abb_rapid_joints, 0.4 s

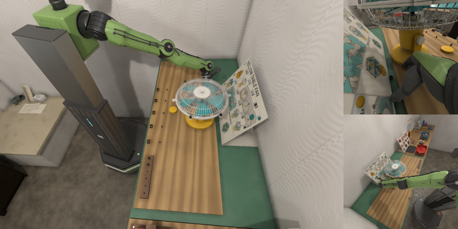R joints 33 50 8 -77 169, 194 -738 27, -12 -56 -82, -95 31 -7, 61, tips 15 -3 124, 16 101 125, 6 44 74, -10 40 66. Torso joints 812. Base. Camera -583 -811 887, 55 26 -79, 35 -93 -7
MoveAbsJ [32.9,50.0,7.5,-77.3,169.2], vmax, fine, tool0;
g_MoveTo 61.1;
Set_thumb [14.8,-3.4,124.4];
Set_index [15.9,101.5,125.2];
Set_middle [5.7,43.8,74.4];
Set_ring [-9.9,40.3,65.9];
Set_torso [811.6];
Set_base [0.0,0.0,0.0];

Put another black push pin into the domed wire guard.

MoveAbsJ [30.9,50.1,12.1,-81.9,168.2], vmax, fine, tool0;
g_MoveTo 34.4;
Set_thumb [14.8,17.1,124.5];
Set_index [14.9,83.4,125.4];
Set_middle [5.7,43.9,74.4];
Set_ring [-9.9,40.5,66.3];
Set_base [-0.1,0.0,-0.1];
